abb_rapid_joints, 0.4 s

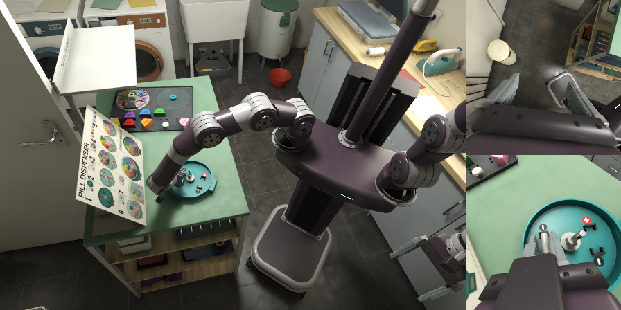R joints 38 65 21 60 142 -68 -29, 297 -533 32, -66 -21 -72, -29 96 -1, 26. L joints 32 1 -2 135 37 43 82, 350 259 308, 33 -28 -90, -64 -77 1, 94. Torso joints 795. Base. Camera 759 -30 1009, -54 -30 -79, -53 85 4
T_ROB_R: MoveAbsJ [37.9,65.2,21.3,59.5,142.2,-67.6,-29.3], vmax, fine, tool0;
T_ROB_R: g_MoveTo 26.3;
T_ROB_L: MoveAbsJ [31.9,1.3,-1.6,135.1,37.3,43.3,81.6], vmax, fine, tool0;
T_ROB_L: g_MoveTo 94.0;
Set_torso [794.9];
Set_base [0.0,0.0,0.0];

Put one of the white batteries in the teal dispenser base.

T_ROB_R: MoveAbsJ [37.9,60.6,21.8,62.8,142.1,-68.2,-30.2], vmax, fine, tool0;
T_ROB_R: g_MoveTo 26.4;
T_ROB_L: MoveAbsJ [32.0,1.3,-1.6,135.2,37.3,43.4,81.5], vmax, fine, tool0;
Set_base [0.1,0.2,0.0];
